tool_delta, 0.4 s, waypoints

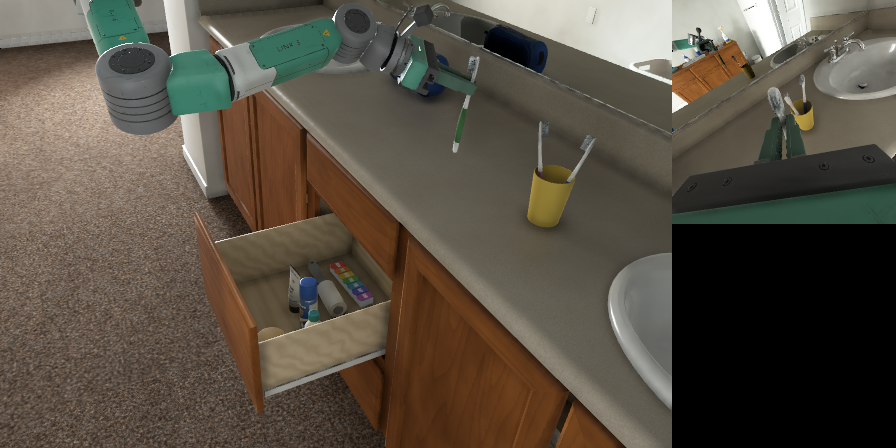R 234 347 939, 93 37 0, -4 11 -99, 7. Base. Camera 1085, 1 56 83, 100 -2 0

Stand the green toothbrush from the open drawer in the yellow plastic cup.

R501500501500500500493 B557499501
